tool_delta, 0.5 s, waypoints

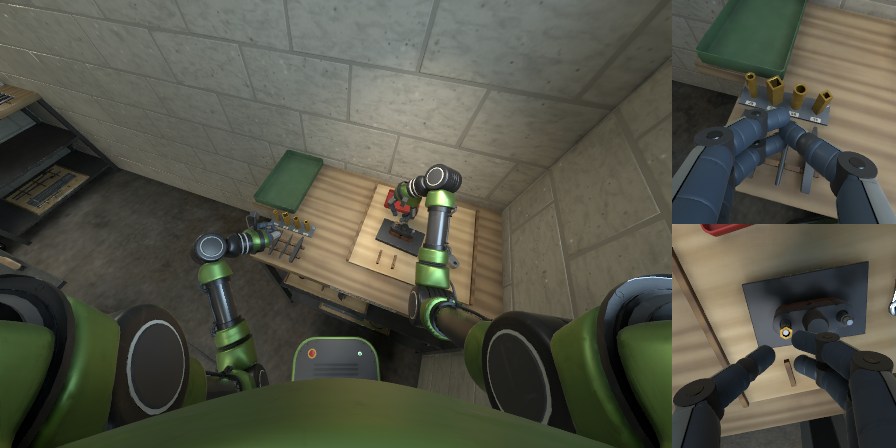R 235 686 468, 0 100 0, 86 0 -52, 14, tips 0 -16 146, 12 15 146, -12 15 147. L -220 660 396, 14 66 74, 98 0 -18, 0, tips 0 5 145, 12 -4 146, -12 -4 146. Base. Head 0 58. Camera 848, 0 85 53, 100 0 0

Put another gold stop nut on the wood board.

R501500546501501499501t500500500i500500500m500501500 L500500500500500500501t500498499i500501499m500500500 B500500500
